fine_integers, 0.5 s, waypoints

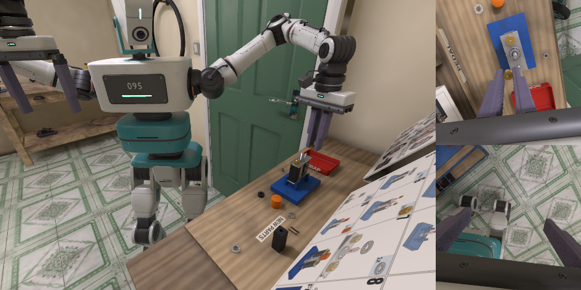R 304 -166 1158, 0 0 -100, 0 -100 0, 128. L 246 562 1020, 0 0 -100, -82 -58 0, 15. Camera 784 307 1309, -88 -6 -48, -5 100 -2
30404,-16558,115777,-31376,34,42,12800,24568,56215,102008,-27887,14466,19,1548

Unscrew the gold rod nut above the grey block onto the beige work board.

30425,-16536,115771,-31381,31,47,12800,30030,58898,98538,-17913,25834,-24,0
